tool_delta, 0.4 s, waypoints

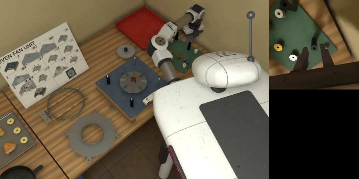R 338 1233 1196, 0 100 0, 93 0 37, 30. Base. Camera 1311, 0 83 56, 100 0 0

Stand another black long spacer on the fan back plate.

R500500524 B500500500
